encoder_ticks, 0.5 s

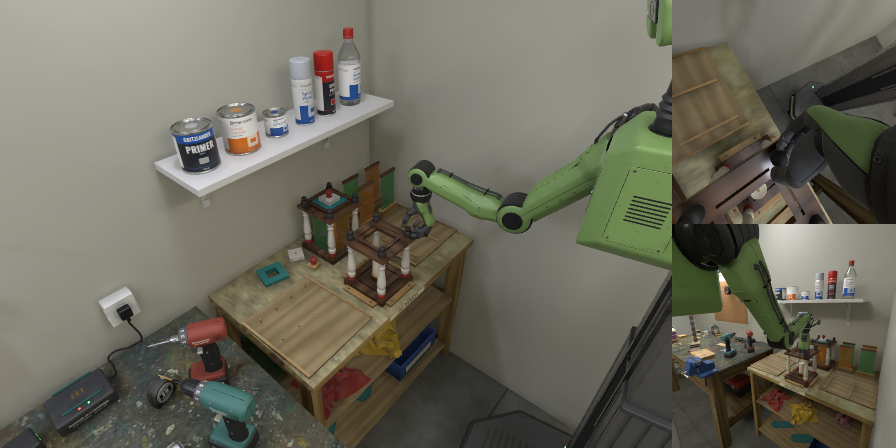R joints 33 0 72 -107 164, 590 -178 237, 55 16 -82, -79 -22 -58, 26, tips 16 24 124, 24 64 125, 7 67 125, -10 41 61. Torso joints 898. Base. Camera 141 854 1067, 48 -66 -58, -83 -56 -5
2423,2051,2867,833,3912,26,16,24,124,24,64,125,7,67,125,-10,41,61,898,0,0,2048

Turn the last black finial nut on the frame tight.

2422,2050,2868,833,3913,37,15,21,124,24,73,125,7,73,125,-10,40,66,898,0,0,2048
